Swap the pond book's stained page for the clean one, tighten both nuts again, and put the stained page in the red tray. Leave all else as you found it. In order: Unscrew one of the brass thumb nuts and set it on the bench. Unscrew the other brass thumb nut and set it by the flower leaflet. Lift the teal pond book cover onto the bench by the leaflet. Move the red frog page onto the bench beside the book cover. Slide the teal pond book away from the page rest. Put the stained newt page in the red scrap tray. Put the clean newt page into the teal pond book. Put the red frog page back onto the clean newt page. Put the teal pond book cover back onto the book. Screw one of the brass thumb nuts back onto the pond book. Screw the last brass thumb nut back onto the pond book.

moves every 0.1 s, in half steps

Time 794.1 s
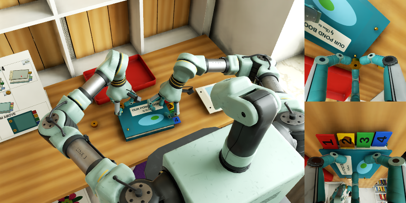C551 R506734430461591487486480403046t500469633i527516633m473515633e599689442 L469728429500600500487500401021t500520632i516491632m484491632e431680371

hold
hold
L482498492500540500500
L461498483500580500500
Ri501500501 L433498470500612500500m508505495
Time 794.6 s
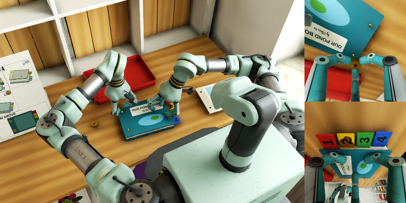C551 R506734430461591487486480403046t500469633i527516633m473515633e598689442 L466728428500600500468500405021t500519631i516492631m484491631e428679369

Ri501500500 L415498462500620500500t500494497i490505494m509506494
L402496459500620500500t500492496i489506493m511506493
L398496458500620500500t500491495i488506491m512507491e449472436
L397496456500620500500i488506492m512507492e454474436
L397498456499622503500t500492495i489506492e457470435
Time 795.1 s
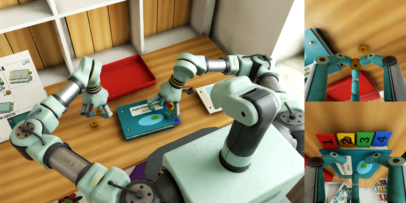C551 R506734430461591487486481403046t500469633i527516632m473515633e599689442 L446728419501600500406501466020t500519631i516492631m484492631e417672355

L397498456501622502500t500492496i489506493m511506493
Rt500497502i501500501 L400500458501622502500
L405512460500620500500
L415530464499620503500
L443550475499620503500
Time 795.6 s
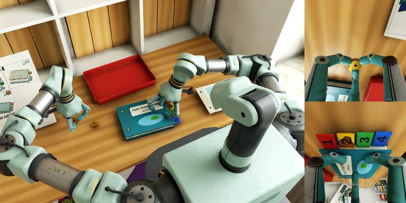C551 R506734430461591487486481403046t500469633i527515632m473515633e599689442 L426729411500600500411500546020t500519631i516492631m484491631e409666342

L472560487501622502500
L494558496500622500500t500493496i490505494m510506494
L500548500500622500500
Rt500498502 L502534499500620500500
L502522499501614502500
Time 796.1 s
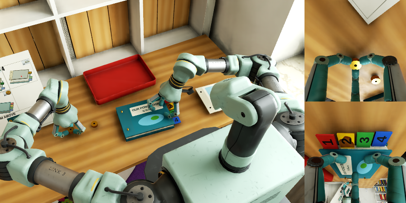C551 R506734430461591487486480403046t500469633i527515632m473515633e599689442 L420742409500600500491500600021t500519631i516492631m484492631e409668341

L502510499501580502500
hold
hold
L502498499500502500500t500496498i494503497m506503497
hold
